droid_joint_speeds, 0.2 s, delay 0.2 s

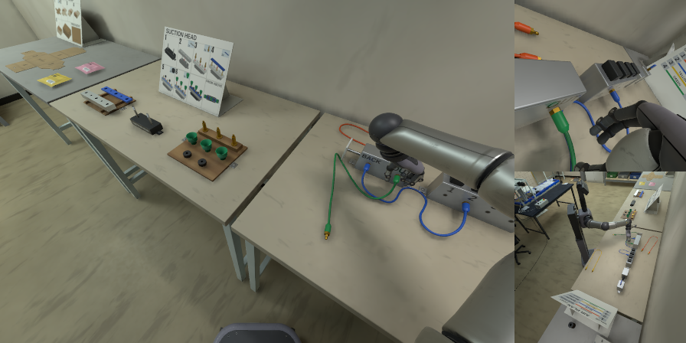R joints 122 54 46 85 -102 -100 129, 496 -403 931, 0 -6 -100, -27 -96 6, 32, tips 13 17 104, 20 62 105, 5 62 105, -8 34 56. Torso joints 714. Base. Head 0 49. Camera 129 -2 1385, 66 0 -75, 0 -100 0

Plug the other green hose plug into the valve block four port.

[0.24, 0.39, -0.02, 0.68, -0.44, 0.21, -0.56, 0.61, 0.000, 0.000, 0.000, 0.000, 0.000, 0.000, 0.000, 0.000, 0.000, 0.000, 0.000, 0.000, -0.004, 0.000, 0.000, 0.00, 0.00, 0.00]
